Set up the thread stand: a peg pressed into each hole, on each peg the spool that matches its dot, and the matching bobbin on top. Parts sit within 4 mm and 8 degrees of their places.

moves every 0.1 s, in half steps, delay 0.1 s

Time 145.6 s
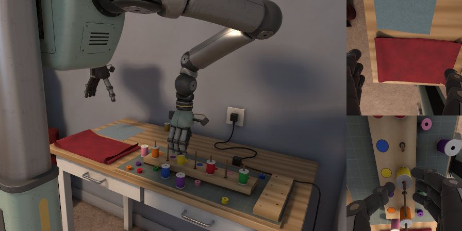C516 R507599486498600497454496412034t500475645i523521646m500527647r477522646e555489445 L415573568500600499584500446126t500576645i523426647m500426647r477426647e351468552

R465458469502464499500t500497500m500500501
R455492459502464499500i500502500m500499500e492496516
R452522459502464499500r500501500
R460546465502464499500r500501500
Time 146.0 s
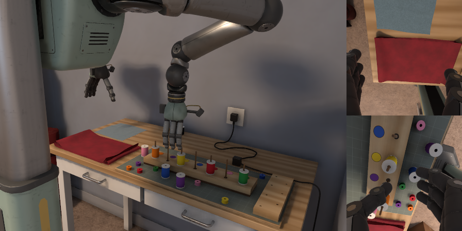C516 R499593479500600498479498402039t500471645i523527647m500528647r477527646e555485446 L415572567500600500584500446126t500576645i523426647m500426647r477426647e351468552

R472560474502466499500
R486556485501472502500
R495540494501480502500
R499522496502490499500
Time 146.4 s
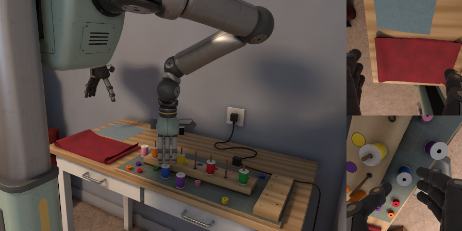C516 R494605475500600499503499400039t500471645i523527647m500528647r477527646e552493450 L415573568500600499584500446126t500576645i523426647m500426647r477426647e351468552

hold
R499498498500500500500
hold
hold
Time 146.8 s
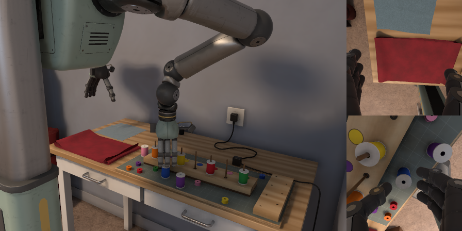C516 R494607475501600499506499400039t500471645i523527647m500528647r477527646e551495450 L415573567500600499584500446126t500576645i523426647m500426647r477426647e351468552

R498514501t500501500i500498500m500498500r500499500
R497528502501500502500t500505500i500495500m500495500r500495500
R497534500t500508500i500491500m500491500r500492500
R498532497t500510500i500495500m500495500r500490500
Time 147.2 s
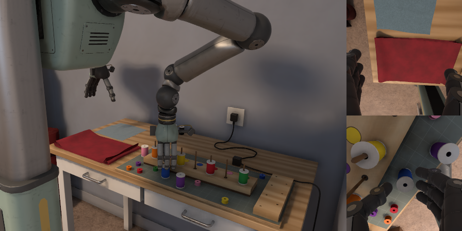C516 R493611475500600500506500400035t500473645i523525647m500525647r477525646e551497450 L415573568500600499584500446126t500576645i523426647m500426647r477426647e351468552

R500518497t500504500i500495500m500495500r500495500
R499504498t500499500i500496500m500499500r500496500
Rt500501499i500499499m500497499r500501499
R500500497t500505498i500498499m500495498r500499499
